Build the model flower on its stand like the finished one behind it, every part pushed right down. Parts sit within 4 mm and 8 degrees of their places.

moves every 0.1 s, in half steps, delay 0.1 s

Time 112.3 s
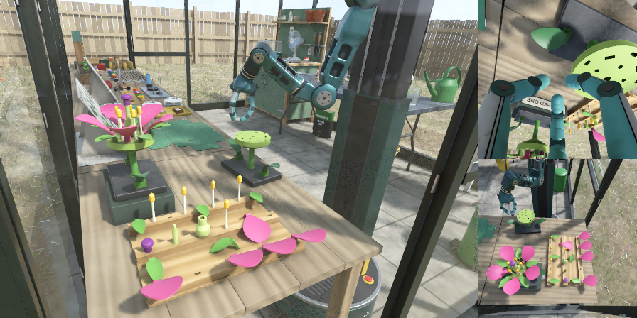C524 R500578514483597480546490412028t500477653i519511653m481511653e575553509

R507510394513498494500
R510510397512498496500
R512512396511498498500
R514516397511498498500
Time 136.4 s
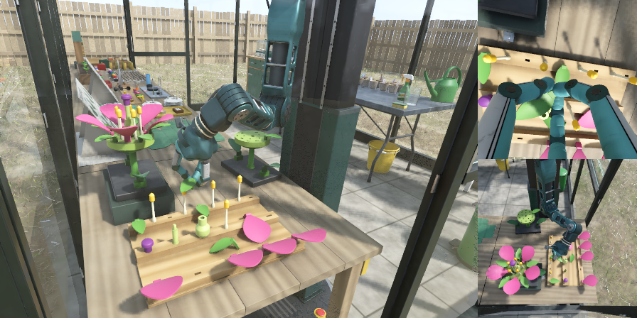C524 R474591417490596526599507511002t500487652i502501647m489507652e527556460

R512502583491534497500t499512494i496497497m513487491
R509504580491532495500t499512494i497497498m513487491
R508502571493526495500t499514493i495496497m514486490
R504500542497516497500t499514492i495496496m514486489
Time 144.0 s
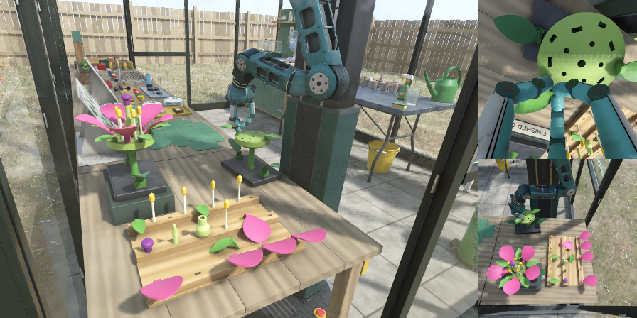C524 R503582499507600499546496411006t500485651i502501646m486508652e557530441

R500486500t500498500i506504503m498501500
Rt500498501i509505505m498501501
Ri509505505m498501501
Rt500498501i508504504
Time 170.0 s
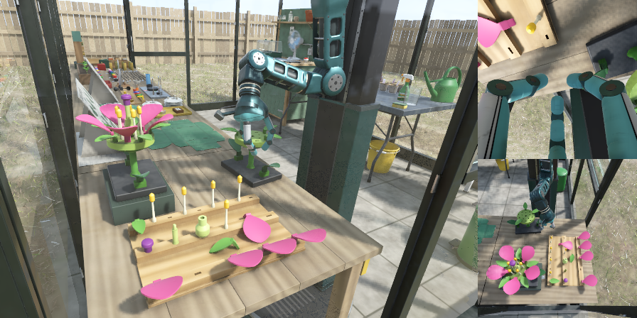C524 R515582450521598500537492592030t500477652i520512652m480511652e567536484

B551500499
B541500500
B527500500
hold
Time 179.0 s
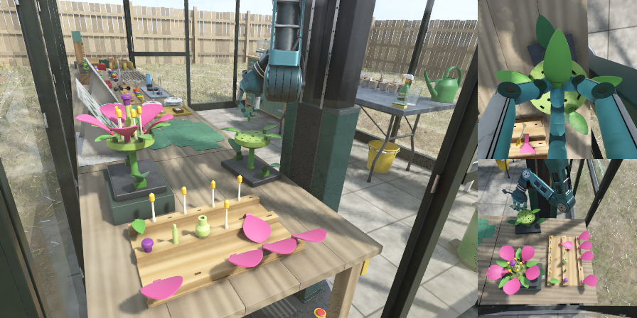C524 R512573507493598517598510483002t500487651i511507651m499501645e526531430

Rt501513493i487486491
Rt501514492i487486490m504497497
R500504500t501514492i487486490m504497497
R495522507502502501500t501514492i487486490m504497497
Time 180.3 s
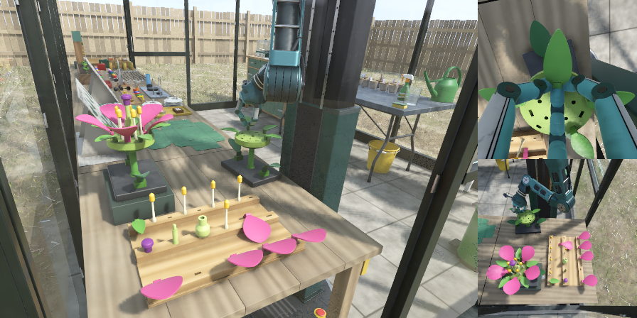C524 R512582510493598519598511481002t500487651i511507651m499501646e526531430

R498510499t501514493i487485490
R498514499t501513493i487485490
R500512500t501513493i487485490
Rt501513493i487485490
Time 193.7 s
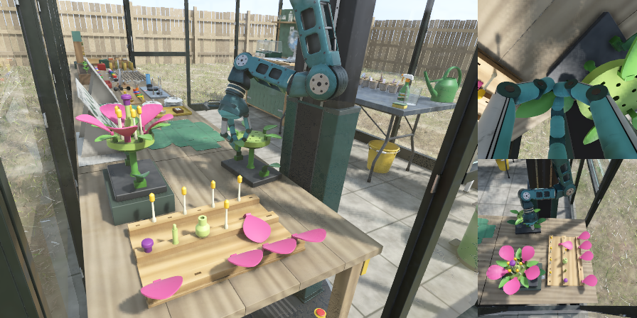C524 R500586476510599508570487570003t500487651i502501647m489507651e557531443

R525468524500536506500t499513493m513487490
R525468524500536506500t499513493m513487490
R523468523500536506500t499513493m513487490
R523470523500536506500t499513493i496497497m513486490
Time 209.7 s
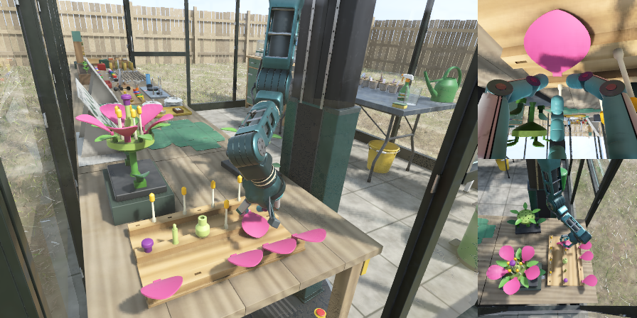C524 R511611416484582556405471515028t500478652i519511651m481511652e524536446

R492530523
R495524513
R498514506
hold
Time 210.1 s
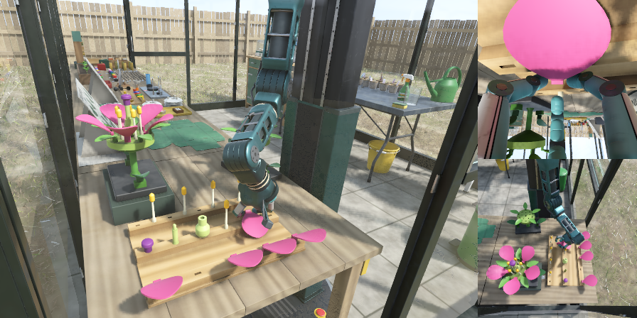C524 R509617422483582555405471515030t500477653i520512652m480512652e524537449

hold
hold
Rt500505500i496498500m504497500
hold
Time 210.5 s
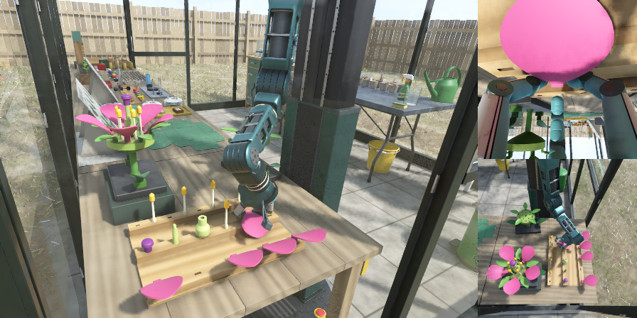C524 R509618423483582555405471515030t500477653i520512652m479512653e524537449

Rt500506500m505497500
Rt500506500i496498500m505497500
Rt500504500i496498500m504497500
Rt500501500i499499500
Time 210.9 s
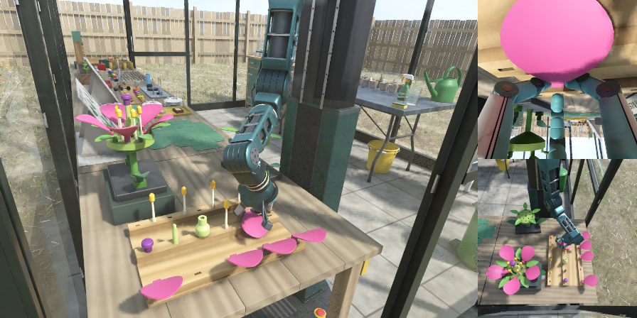C524 R509618423483582555405471515020t500483653i517510652m484509653e524537449

Rt500505497i493496496m506496496
Rt500511494i487492492m512493492
R500494500t500514493i484491491m514492491
R499486502t500514493i483490490m512493492
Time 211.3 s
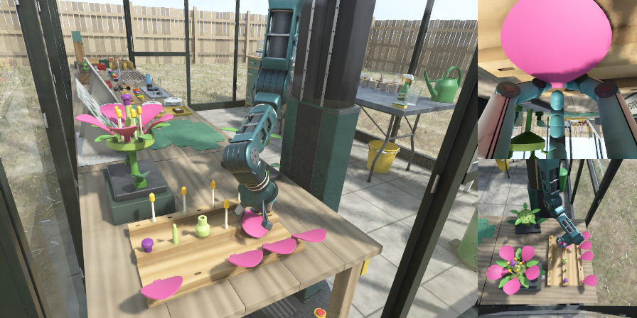C524 R509618423483582555405471515011t500485652i515508652m491505650e524537449

R499476502t500514493i483490490m507496496
R500466500m504497498
R500456500
R500450500
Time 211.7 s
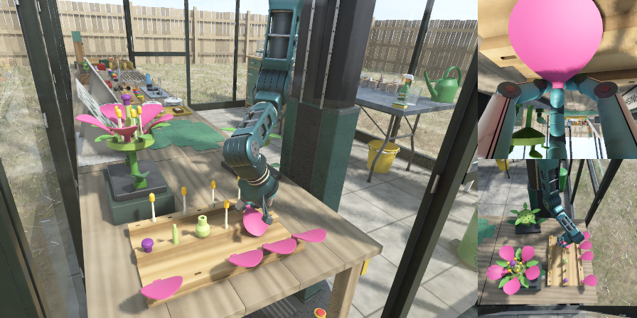C524 R509613423483582555405471515004t500486652i514508651m498501646e525537451

R500460500t500509496i489493494m499500500
R500480500499500502500t500510495i487492493m501499499
Rt500508496i489493494m499500500
Ri490493494
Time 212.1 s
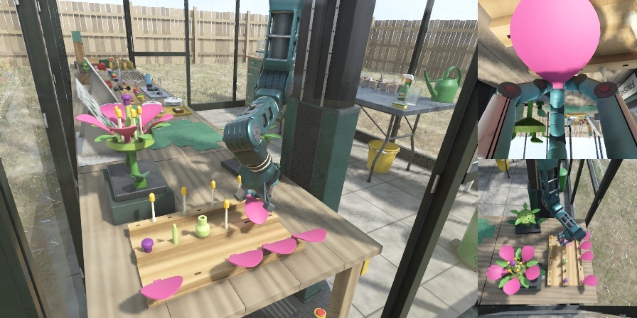C524 R509605423483582555405471515004t500487652i513508651m498501646e526537454

hold
R498500499497498501500m501499500
R496500499492492504500
R491498501487484506500t500509496i489493494m502499499
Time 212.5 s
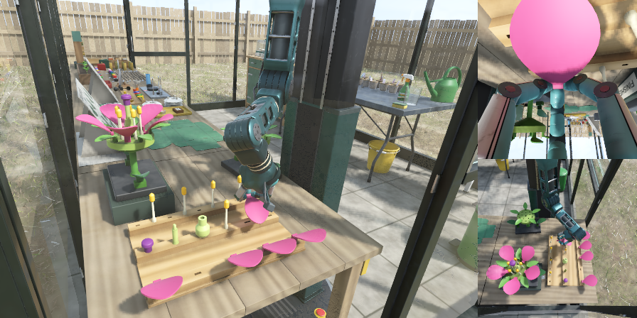C524 R509605423483582554406470515005t500487652i513508651m497502646e526538454

R487496502482476508500
R482492502478470507500m503499498
R481488500478468507500i489493494m502499499
R477484498480468508500i489493494
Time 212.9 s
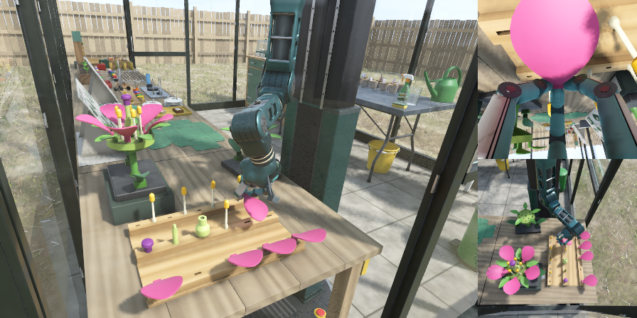C524 R506604422471587540406467503005t500487652i513508651m497501646e529538461

R474484497482466508500i490493495
R470484494485464507500t500508496m501499500
R469484493485464507500i490494495
R465484492487464506500i491494495
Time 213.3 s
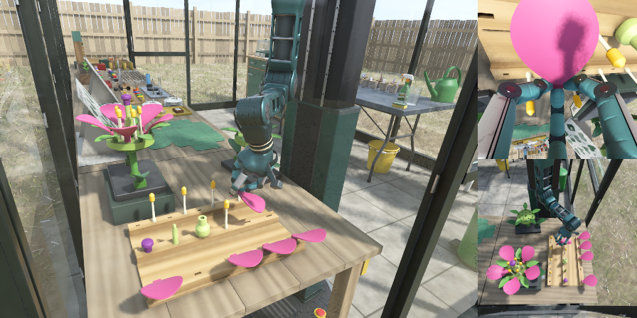C524 R501601421459589519409461485005t500487652i514508651m497502646e532538469

R464482489489464507500t500507496i491494495m500500499
R462482488491464507500t500507497i492494496
R459482489493462508500t500506497i492494496
R457484491494462506500t500507497i491494495m501499500
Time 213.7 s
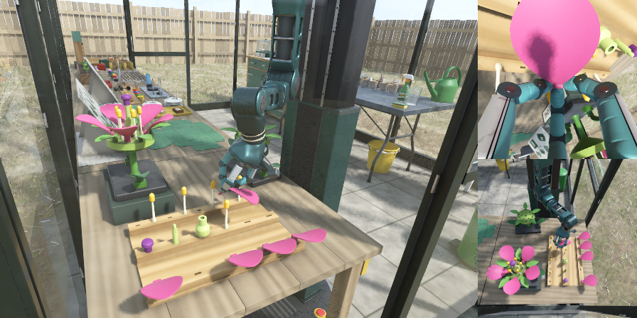C524 R493597418453588499417455466005t500486652i514508651m497502646e534538472

R457484495496462505500t500509496i489493494m503499499
R460484500500462506500t500510495i488492493m504498498
R462484505502460507500i488492493
R462484510502460505500i489492494
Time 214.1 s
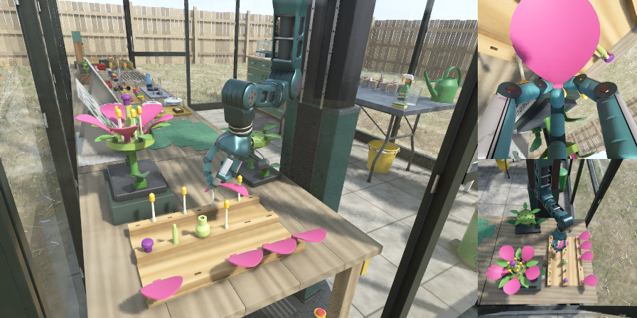C524 R484594417452586483432451446005t500487652i514508651m498501646e535538473

R466484513505462504500t500509496i489493494m502499499
R470484517508462503500i490493494
R475484523510462502500t500508497i490493495
R479488529511462500500i491493495m501499499
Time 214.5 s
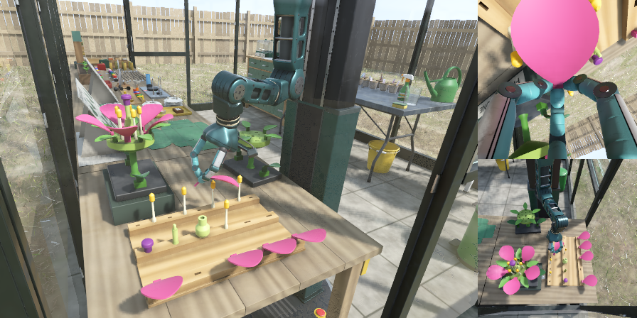C524 R476590419456585472451451427004t500487652i513508651m498501646e536538472

R484490532513462498500i491494496m501500500
R487492536516464497500i491494495
R491494537518466496500t500507497i492494496
R492492540518466496500t500505497i494495496m499501500
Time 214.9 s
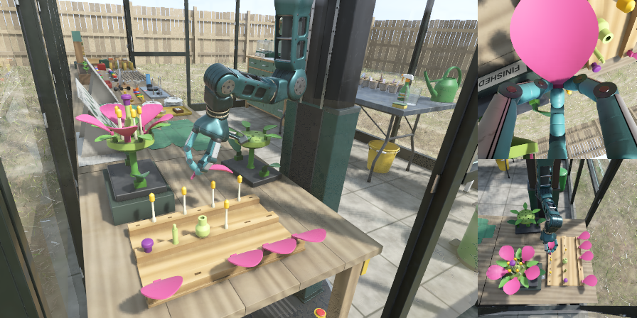C524 R473588426465589469473459413005t500487652i514508652m497502647e537538471

R496490541519466494500t500504498i495496498m498501501
R499488544519466494500t500503498i496496498m497502502
R501488545520468492500t500505497i494496497
R500486547522468493500t500506497i493495496m499501501
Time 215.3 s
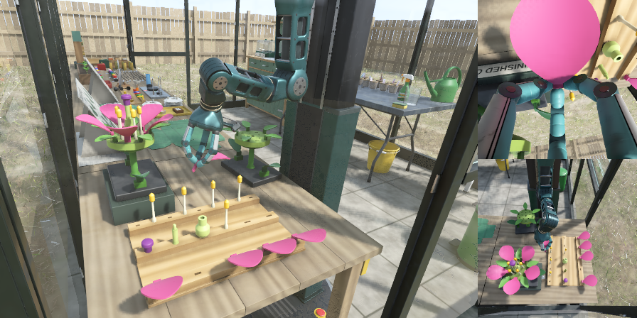C524 R472586435476594474495472404007t500486652i514508652m496502647e538538470

R500484547522468493500i492494496m501500500
R502482547522468493500t500508496i490493494m503498498
R502480547522468491500t500509496i489493494m504498497
R499478549523468489500i489492494
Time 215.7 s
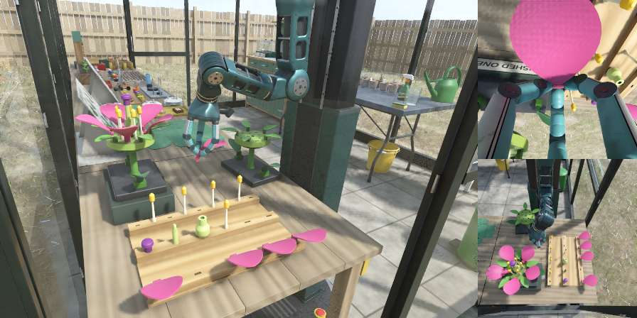C524 R472584444485597483514485402007t500486652i514508652m495503648e539538470

R495476549523470489500i489492494m502499499
R492476550523470489500i489492494
R489474549524470487500i489492494
R485474548524472487500i490493494
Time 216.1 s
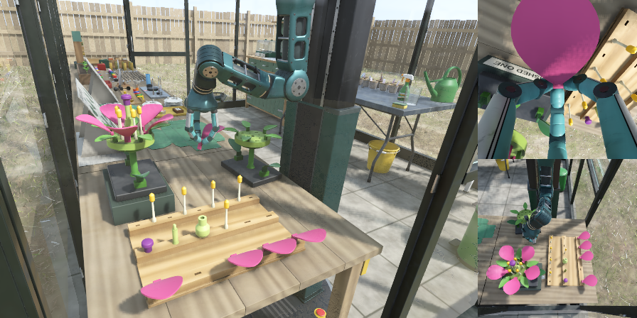C524 R472578456496600498538500407005t500486652i513508652m497502647e538538468

R479474546524472487500i490493495
R474476542524474485500t500508497i491493495m501500500
R467476537523476485500i491493495
R473482527517482489500t500507497i491494495m500500501
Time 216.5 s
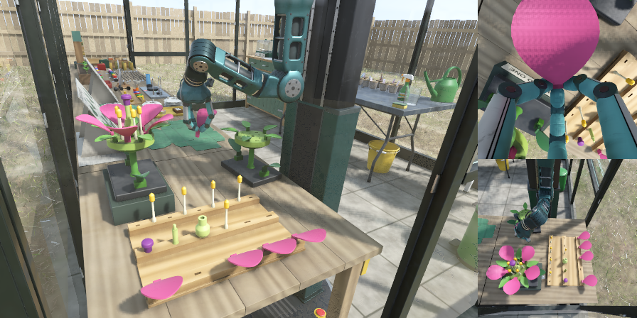C524 R468573465503599513554509417005t500487652i514508652m497502647e533538466

R485492512508490495500t500506497i493494496m499501501
Rt500504498i495496498m497502502
Rt500503498i497497498m496503502
Rt500503499i497498499m495503503
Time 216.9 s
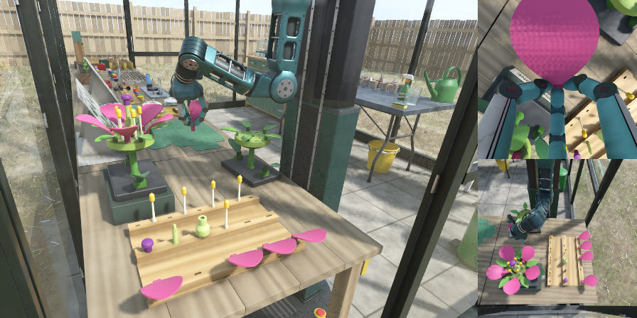C524 R464570470508597524564513424006t500486652i514508652m496502648e529538464

Rt500502499i498498499
R500500500t500505498i495496497m499500500 B499500500
Ri494496497m501499499 B493500500
Ri495496497 B481500500
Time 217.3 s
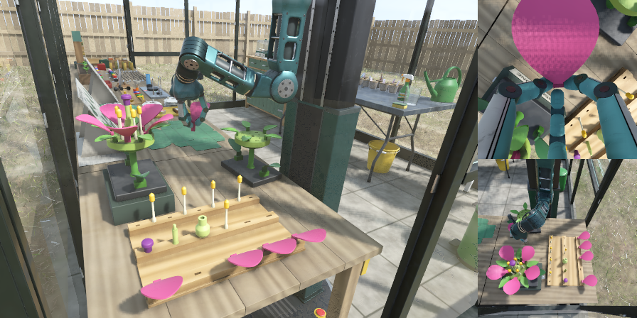C524 R464570470508597524564513424010t500486653i514508652m492505651e529538464

Ri495496498 B468500500
Ri494495497 B456500500
Ri494496497 B447500500
Ri494496497 B439500500
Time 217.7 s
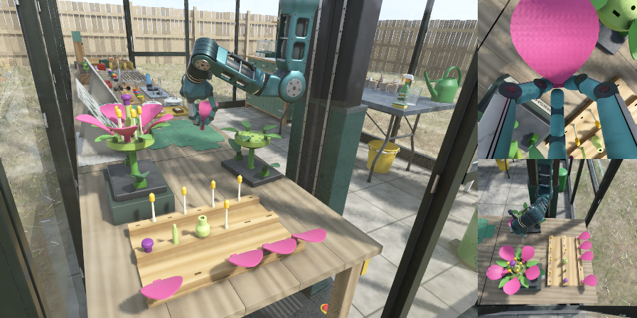C524 R473571476508597524564513424009t500486652i514508652m493504650e539538471

B436500500
B435500500
B438500500
Ri495496497 B444500500
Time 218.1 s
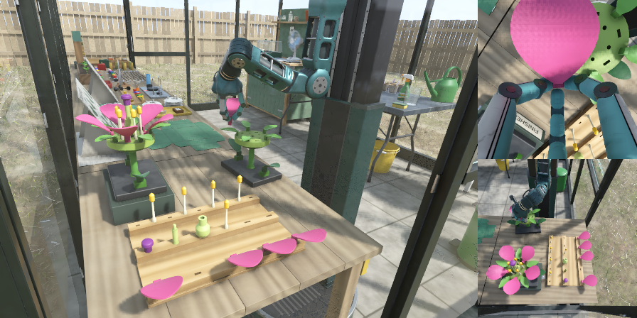C524 R496570492508597524564513424009t500486652i514508652m493504650e561538486

B452500500
Rt500504498 B462500500
B474500500
Rt500505498i493495497m501499500 B488500500
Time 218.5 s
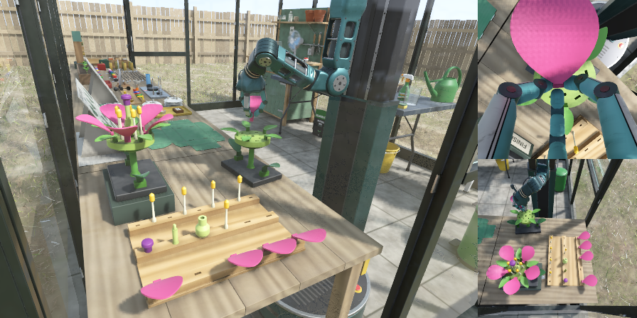C524 R514570504508597523564513424009t500486652i514508652m493504650e579538498

Rt500506497i492495496m502499499
Ri492495496
Rt500506498i493495497
Rt500505498i493496497
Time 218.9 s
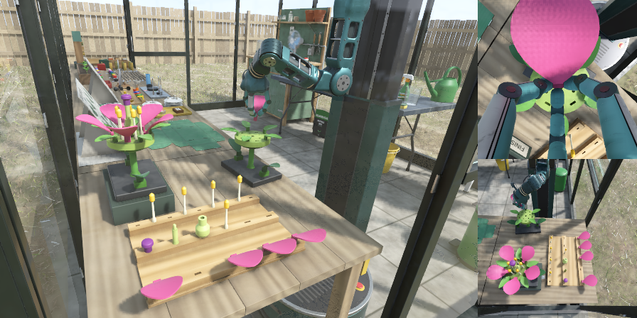C524 R516570505508597524564513424008t500486652i514508652m494503649e581538499

hold
Rt500504498i494496497m498501501
Ri496497498m497502502
Rt500503499
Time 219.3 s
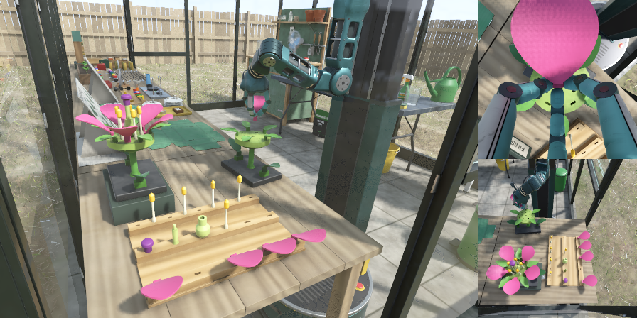C524 R516570505508597524564513424008t500486653i514508652m494503649e581538499

Ri497498499
Rm498501501
Rt500503499i497498499
Rt500502499i497498499m498501501
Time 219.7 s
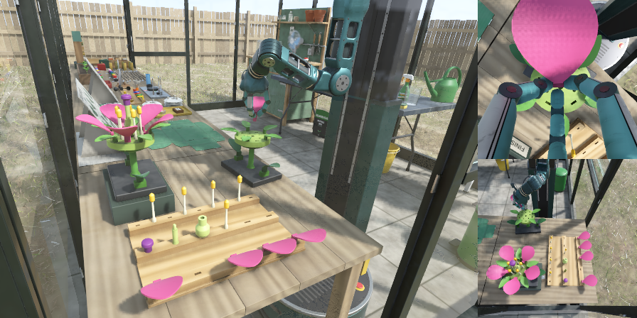C524 R516570505508597524564513424011t500486653i515508653m492505651e581538499

Ri498498499
hold
Rm499501500
R501502503503500499500t500502499
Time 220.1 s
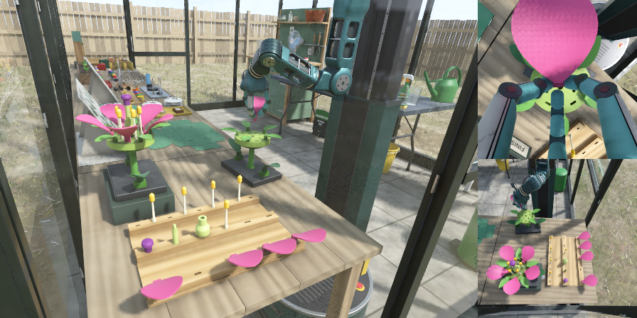C524 R516570505508597524564513424012t500486653i515509653m490506651e581538499

R505510510511504493500
R507520515518506492500
R506536513515504493500t500503499i496497498m501499500
R504544508510502495500t500504498i494496497m503499499
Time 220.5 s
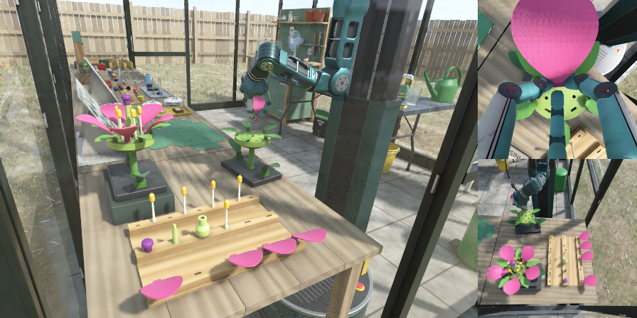C524 R517573507512595530562516424013t500485653i515509653m489506651e580538499

R503544503
R502534501i495497498
R502518501500500500500t500503499i496497498
Ri495497498
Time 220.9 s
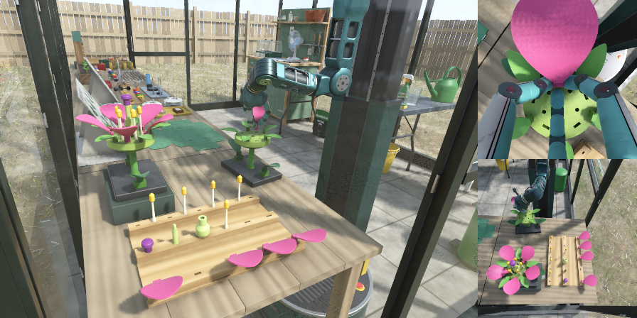C524 R517580508515593534562518424011t500486653i515509653m491505651e581538499

hold
Ri496497498m499500500
R500502500t500503499i497498499m498501501
R499506502
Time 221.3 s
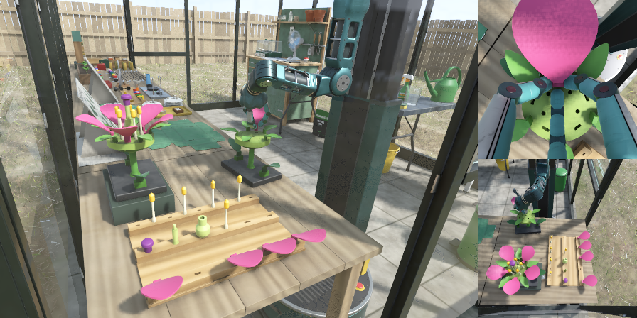C524 R517582508514593534562519424011t500485653i515508653m491505651e581538499

R501510503t500502499m498501501
R502512501i497498498
R500512500
hold
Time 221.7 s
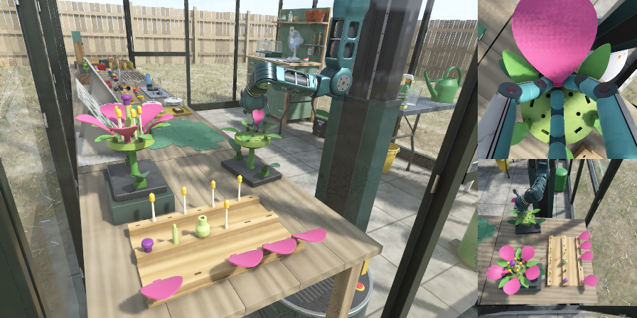C524 R518583509515593534562518424013t500485653i515509653m490506651e581538499

Rt500503499i496498499m501500500
Rt500505498i493496497m504498498
Rt500506497i492495496m505497497
R500502500t500505498i493496497m503498498
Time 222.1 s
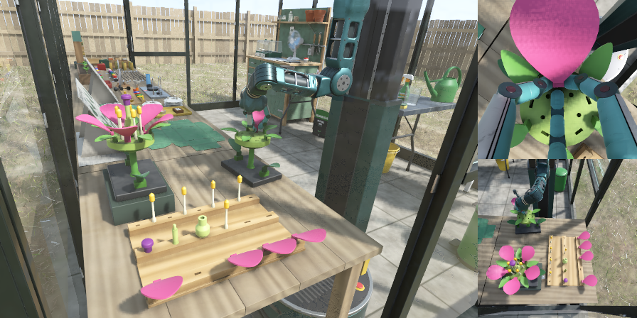C524 R517584509514593534562519424012t500486653i515509653m490506651e581538499

R500506500t500504498i494497497m501500500
R500510500t500505498i493497497
R501512498
R499512497
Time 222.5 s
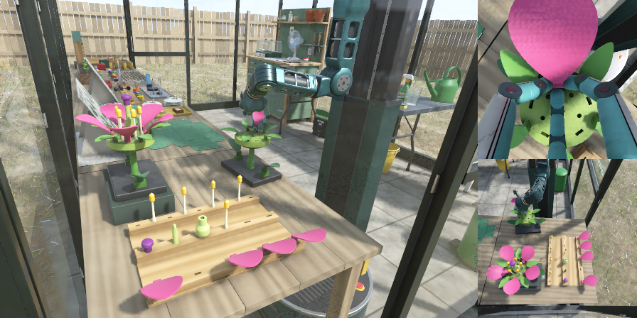C524 R517585509514593534562519424009t500486652i514508652m493504650e581538499

hold
Rt500504499i494497498
Ri494497498m499500500
Rt500503499i495498498
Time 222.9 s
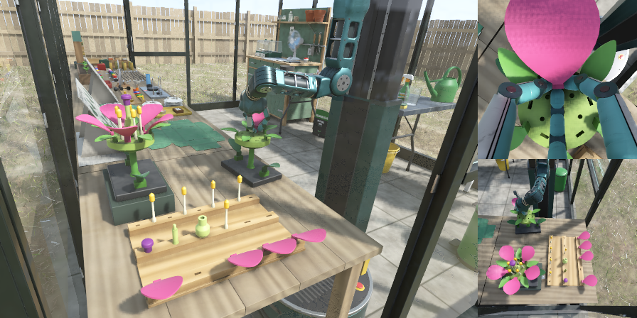C524 R517586508514593535562519424009t500486653i515508652m493504650e581538499

R502502501497500501500t500502499i497498499
R501498503490498505500t500501500i499500500
R501496503480498508500t500499500i501500500
R501492504471496511500t500499500i501501500m499501500
R503488503468494512500t500498499i502501499m498501500
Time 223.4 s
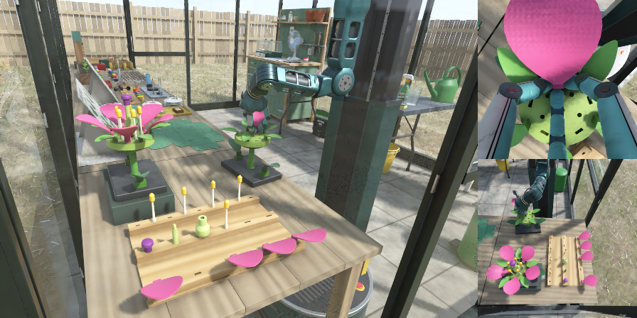C524 R517586508511595528562515423011t500485653i516509653m492505650e584538500

R502480501474494512500t500497499i502501499m497502500
R501476496480496510500t500493500i505503500m493504501
R501472496480496508500t500494500i503502501m492505502
R500474500483496507500t500495500i501501501m493504502
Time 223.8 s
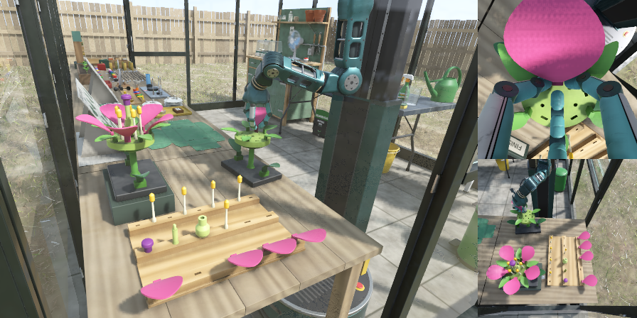C524 R517582508503600509565504424018t500481653i518510652m489506650e591538501

R502486501t500499499m495503501
Rt500501500
R500500500t500501500
hold
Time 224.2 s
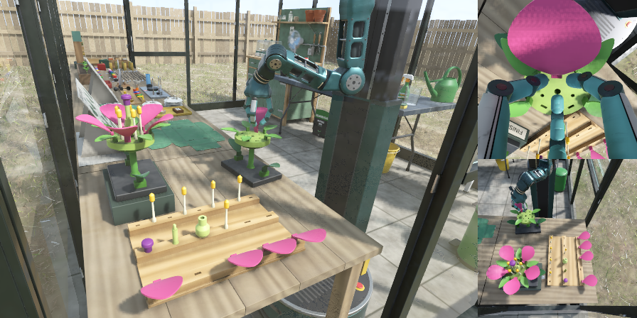C524 R518579507500600501566501425027t500478652i519511653m482511652e593537501

Rt500503500i496497500m503499501
Rt500505500i495497500
R497500501497500501500t500505500i495497499m504498500
Rt500505500i494497499m505497500
Rt500505500i495497500m505497500
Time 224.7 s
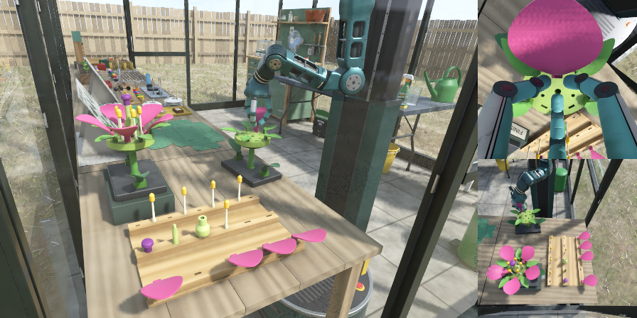C524 R518579507500600501566500425021t500481652i516509653m483510653e593538501

R501500503t500505500m505497500
Rt500505500i496497500m505497500
R502502505t500505500i495497500m505497500
R502502505t500505500i495497500m505497500
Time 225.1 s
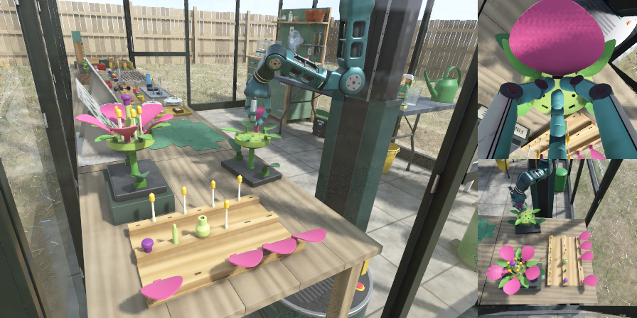C524 R517579508500600500566500425008t500488653i510506653m489506653e593537501

R502504505t500505500i495497500m505497500
R501506503t500502499i497498498m503498498
R501510503t500510495i486492492m513492492
R502518501t500516491i479488486m521488486
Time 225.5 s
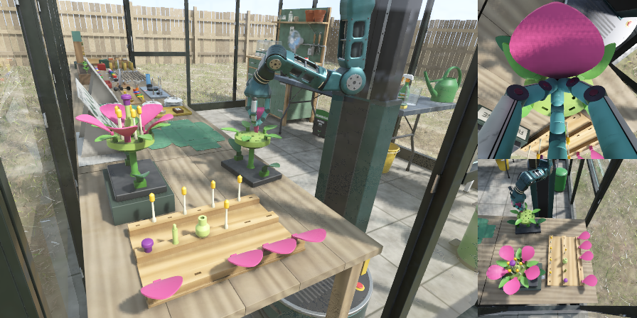C524 R518579509500600500566500425000t500492653i507504654m493504654e593537500

R502524501t500527481i467481470m533481470
R502528501t500534473i460477456m540477456
R502530501
R502528501i460477457
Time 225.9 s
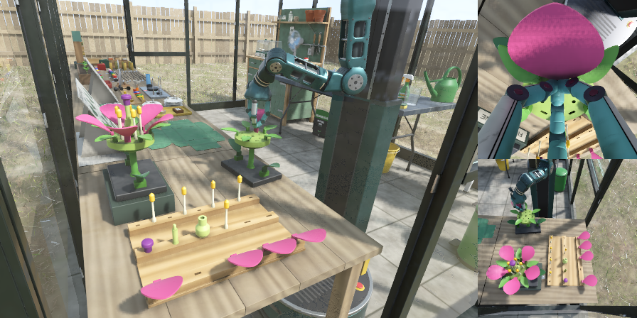C524 R518582509500600500566500425000t500494652i505503652m495503652e594537501

R502526501i461477458m539477457
hold
hold
hold
